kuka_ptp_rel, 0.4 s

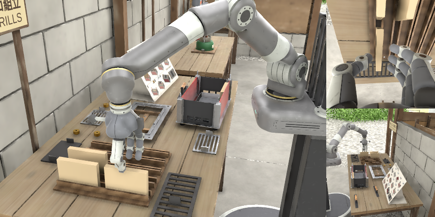R joints -45 48 -11 71 -17 78 110, 589 391 144, -2 -9 -100, -13 -99 9, 41, tips 0 -33 176, 30 31 178, 0 31 178, -30 31 178. Torso joints 751. Base. Camera 367 1271 724, 11 -90 -41, -99 -12 1

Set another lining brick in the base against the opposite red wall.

PTP_REL {A1 0.13, A2 1.96, A3 0.38, A4 1.97, A5 2.25, A6 -5.57, A7 1.84}
GRIP(13.2)
SET_thumb({thumb_x 0.0, thumb_y 7.4, thumb_z -1.9})
SET_index({index_x 0.0, index_y -4.4, index_z -0.9})
SET_middle({middle_x 0.0, middle_y -4.9, middle_z -0.9})
SET_ring({ring_x 0.0, ring_y -4.0, ring_z -0.9})
